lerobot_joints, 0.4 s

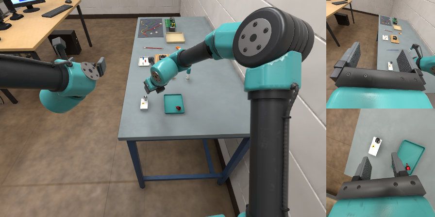R joints -10 40 96 143 -17 12, 688 -49 164, 52 21 -83, 41 -91 3, 52. L joints -20 12 126 25 -40 143, 594 176 376, 98 -13 -14, -13 -99 0, 94. Camera 49 -11 701, 67 -9 -73, -14 -99 0
{"right_j1.pos": -9.5, "right_j2.pos": 40.1, "right_j3.pos": 96.1, "right_j4.pos": 142.9, "right_j5.pos": -16.9, "right_j6.pos": 12.3, "right_grip.pos": 55, "left_j1.pos": -20.2, "left_j2.pos": 12.0, "left_j3.pos": 126.4, "left_j4.pos": 24.7, "left_j5.pos": -40.4, "left_j6.pos": 143.4, "left_grip.pos": 100}

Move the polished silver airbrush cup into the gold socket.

{"right_j1.pos": -11.2, "right_j2.pos": 51.0, "right_j3.pos": 81.1, "right_j4.pos": 147.5, "right_j5.pos": -30.8, "right_j6.pos": 15.8, "right_grip.pos": 55, "left_j1.pos": -20.2, "left_j2.pos": 12.0, "left_j3.pos": 126.5, "left_j4.pos": 24.5, "left_j5.pos": -40.3, "left_j6.pos": 143.5, "left_grip.pos": 100}
